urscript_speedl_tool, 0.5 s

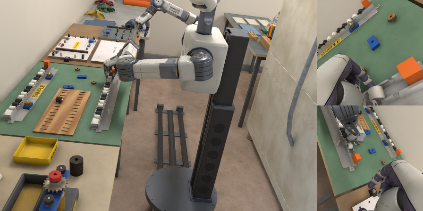R -36 588 1952, 0 100 0, -77 0 -63, 25, tips 15 19 124, 15 75 125, 6 43 74, -10 40 66, -21 39 59. L -193 777 1707, -4 100 0, 100 4 6, 11, tips 13 -28 124, 16 -61 126, 7 -45 63, -10 -43 56, -22 -42 51. Base. Camera 813, 6 48 88, 99 -12 0

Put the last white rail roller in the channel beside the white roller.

speedl(in_tool([0.000, 0.000, 0.000, 0.00, 0.00, 0.00]), a=5) # right
rq_move(190) # right
set_thumb([0.000, 0.000, 0.000]) # right
set_index([0.000, 0.000, 0.000]) # right
set_middle([0.000, 0.000, 0.000]) # right
set_ring([0.000, 0.000, 0.000]) # right
set_little([0.000, 0.000, 0.000]) # right
speedl(in_tool([-0.001, 0.000, 0.008, 0.00, 0.00, 0.00]), a=5) # left
rq_move(255) # left
set_thumb([-0.002, 0.008, 0.003]) # left
set_index([-0.001, -0.008, 0.004]) # left
set_middle([0.000, 0.000, 0.000]) # left
set_ring([0.000, 0.000, 0.000]) # left
set_little([0.000, 0.000, 0.000]) # left
set_base([0.000, 0.000, 0.000])
